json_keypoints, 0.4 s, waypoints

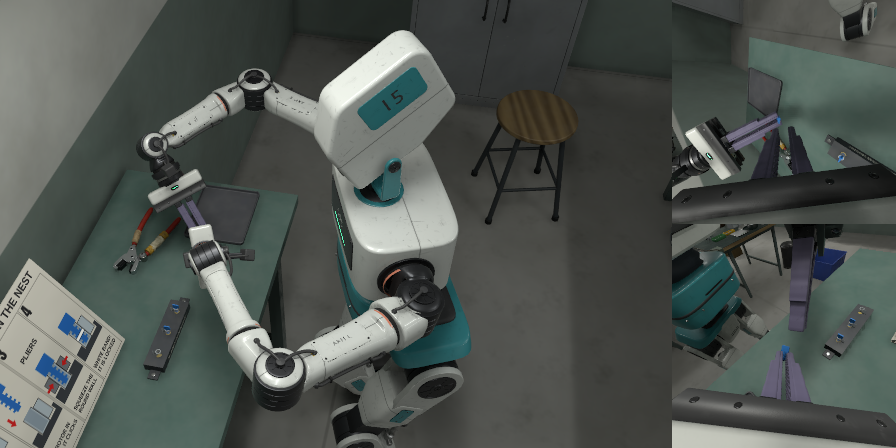R 437 -155 112, -36 60 -72, 93 25 -26, 7. L 447 -96 146, 7 -68 -73, -6 72 -69, 16. Base. Camera 372 962 1403, -14 -65 -75, -98 20 2
{"right": {"points": [480.1, -227.1, 197.5, 424.5, -158.6, 115.1, 449.4, -152.0, 108.2]}, "left": {"points": [438.1, -14.0, 233.1, 445.4, -82.7, 133.3, 447.7, -109.1, 158.3]}, "base": [0.0, 0.0, 0.000]}

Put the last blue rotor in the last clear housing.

{"right": {"points": [487.3, -219.6, 197.7, 433.1, -146.3, 119.0, 451.6, -140.1, 114.6]}, "left": {"points": [435.3, -13.4, 232.3, 442.3, -84.7, 134.3, 444.9, -110.4, 160.0]}, "base": [0.1, 0.1, 0.000]}
